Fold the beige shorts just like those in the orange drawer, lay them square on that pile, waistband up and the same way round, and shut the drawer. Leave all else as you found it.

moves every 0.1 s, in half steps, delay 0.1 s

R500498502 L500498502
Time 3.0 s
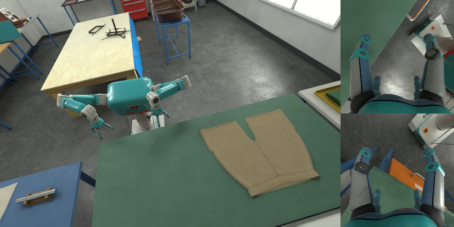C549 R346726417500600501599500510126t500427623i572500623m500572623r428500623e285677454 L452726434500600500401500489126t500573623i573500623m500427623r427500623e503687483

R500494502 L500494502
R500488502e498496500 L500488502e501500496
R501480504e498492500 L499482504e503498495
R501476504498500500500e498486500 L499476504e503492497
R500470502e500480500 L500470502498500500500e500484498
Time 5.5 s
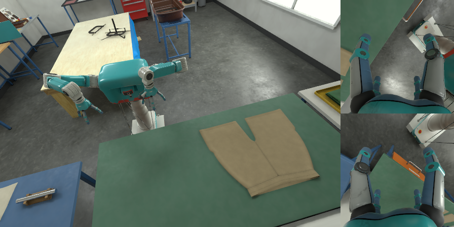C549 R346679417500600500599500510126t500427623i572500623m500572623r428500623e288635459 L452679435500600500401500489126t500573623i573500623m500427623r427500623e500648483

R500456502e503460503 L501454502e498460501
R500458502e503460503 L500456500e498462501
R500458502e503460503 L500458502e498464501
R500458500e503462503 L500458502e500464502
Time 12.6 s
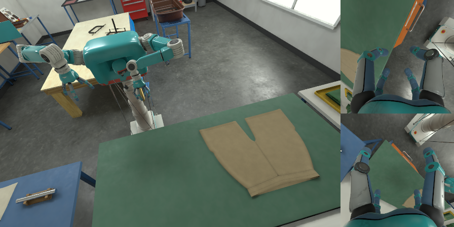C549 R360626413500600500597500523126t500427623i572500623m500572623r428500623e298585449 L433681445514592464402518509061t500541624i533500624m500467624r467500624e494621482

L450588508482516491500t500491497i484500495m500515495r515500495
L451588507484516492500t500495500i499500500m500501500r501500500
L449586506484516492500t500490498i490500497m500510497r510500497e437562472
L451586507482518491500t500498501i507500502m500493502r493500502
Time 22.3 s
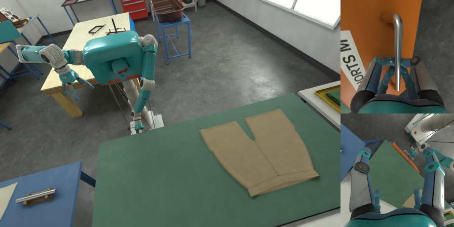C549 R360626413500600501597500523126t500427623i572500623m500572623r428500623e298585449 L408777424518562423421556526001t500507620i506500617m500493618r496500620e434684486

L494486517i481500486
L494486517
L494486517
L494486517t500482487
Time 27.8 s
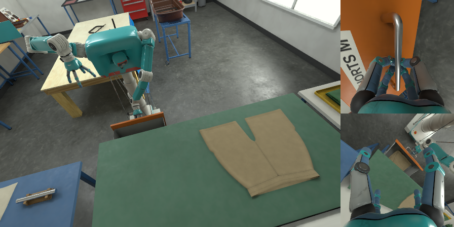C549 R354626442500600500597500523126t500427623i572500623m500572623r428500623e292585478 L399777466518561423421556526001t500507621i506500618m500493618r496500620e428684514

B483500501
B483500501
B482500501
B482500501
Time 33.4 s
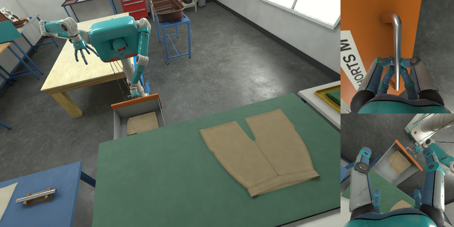C549 R340626503500600500597500523126t500427623i572500623m500572623r428500623e278585539 L385777526518561423421556526000t500507621i506500620m500494620r496500622e414684575

B492500500
Li499500502m500499502r498500501 B494500500
Lt500493497i491500494m500510494r513500493 B495500500
Lt500483489i477500482m500523483r526500481 B496500500
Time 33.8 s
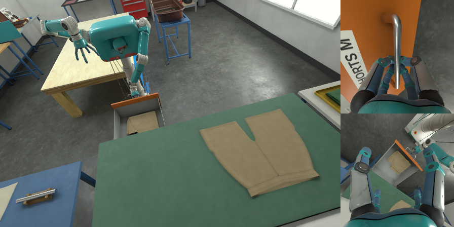C549 R339626507500600500597500523126t500427623i572500623m500572623r428500623e277585542 L384776529518561423422556526007t500512623i509500625m500491624r492500625e413683578

L499496502500500500500t500477483i468500471m500532471r535500469 B500500500
Lt500480485i469500473m500531473r532500471
Li472500476m500528476r531500473
Lt500482487r530500473
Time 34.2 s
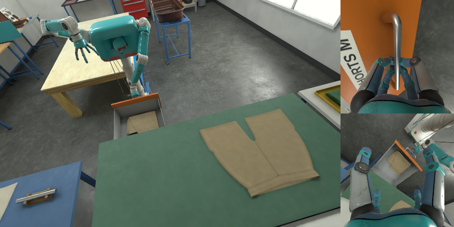C549 R339627507500600501597500523126t500427623i572500623m500572623r428500623e277585542 L384777529519561423422557525000t500507621i506500621m500494621r496500622e412684579

hold
hold
hold
Lt500483487i473500476m500526476r529500473
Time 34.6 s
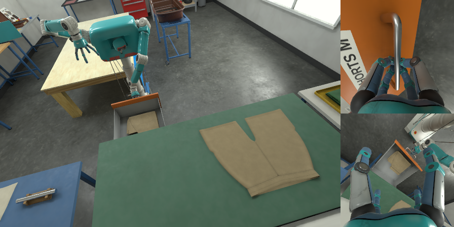C549 R339626507500600500597500523126t500427623i572500623m500572623r428500623e277585543 L384777529519560422422557525000t500507621i506500621m500494621r496500622e412684579

hold
Li474500476r528500473
L501496503t500484487m500525477
Li475500477m500524477r527500474
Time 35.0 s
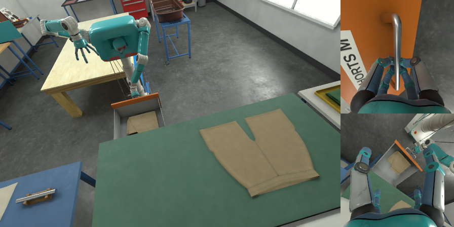C549 R339626507500600500597500523126t500427623i572500623m500572623r428500623e277585543 L384777529518560423422557526000t500507620i506500621m500495620r496500622e412684579

Lt500484487m500523478
Lt500485487i476500478m500523478r526500475
L500494504m500523479
L501496503m500522479r525500475
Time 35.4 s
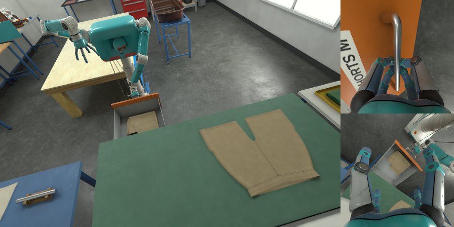C549 R339626507500600500597500523126t500427623i572500623m500572623r428500623e277585542 L384777528518560423422557526000t500507619i505500620m500494619r496500621e412684579

Lt500486488i477500479r525500476
Lm500521480
Lt500487489i478500480r524500477
Li479500480
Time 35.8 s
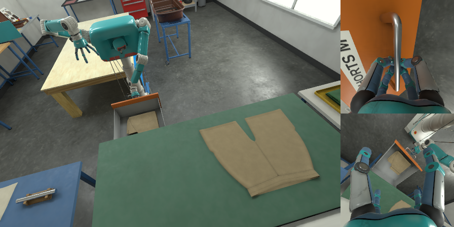C549 R339626507500600500597500523126t500427623i572500623m500572623r428500623e277585542 L384777528518560423422557526000t500507618i505500619m500493618r496500620e412684580

L499496502t500488489
Lr524500478
Li480500482m500521482
Lt500489490
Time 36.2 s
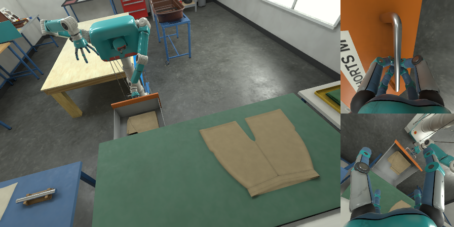C549 R339626507500600500597500523126t500427623i572500623m500572623r428500623e277585542 L384777528519560423422557525000t500507617i505500618m500493617r496500619e412684580

Lt500490491i481500483m500520483r522500480
Lt500501498i494500494m500506494r508500492
Lt500519504i517500503m500484503r483500503
Lt500528505i530500506m500471506r469500505
Lt500525505m500472506r470500505
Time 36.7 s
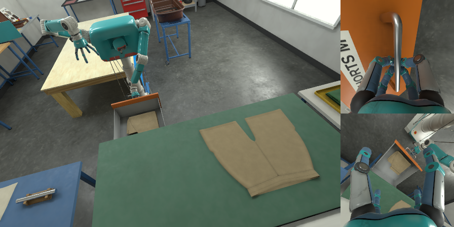C549 R339626507500600500597500523126t500427623i572500623m500572623r428500623e277585542 L384777528518560422422557525007t500512617i507500617m500491617r494500618e412684580

Lt500513503m500482504r480500503
Lt500502502i507500501m500494501r492500501
Lt500498501i501500500r499500500
Li499500500m500501500
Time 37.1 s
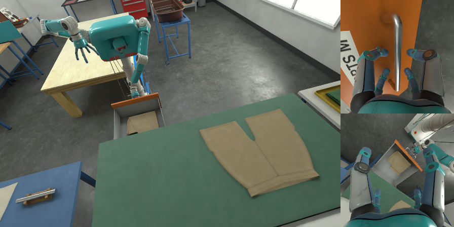C549 R339626507500600500597500523126t500427623i572500623m500572623r428500623e277585542 L384777528518561423422556526055t500535623i534500623m500466623r467500624e412684579

Lt500498500i498500500m500502500
Lr501500500
Lm500502500r502500500
L498490511t500508500i507500500m500493500r493500500
L493470538t500515500i515500500m500485500r485500500
L491446556503502499500m500486500r486500500e512456463
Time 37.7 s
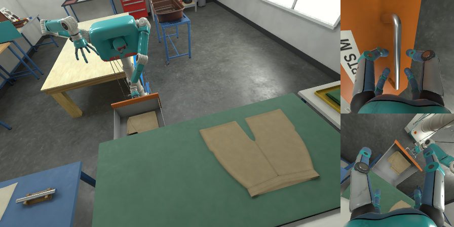C549 R339626507500600500597500523126t500427623i572500623m500572623r428500623e277585542 L384776530518561423421556525057t500536623i535500624m500465623r465500623e412684579

L496430547509502501500t500508500
L506424528516502501500i503500500m500497500
L511418512521504501500
L515412502523504501500
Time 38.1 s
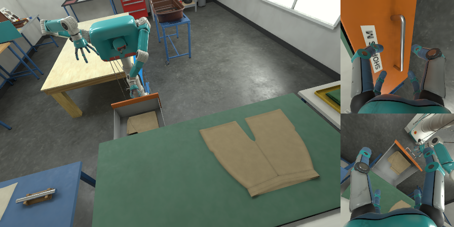C549 R339626507500600500597500523126t500427623i572500623m500572623r428500623e277585542 L384762539516567428421553532079t500547623i546500624m500454623r454500623e417671570

L517410499523504501500
L518412502525506502500
L518412502526506500500
L518418497524506499500
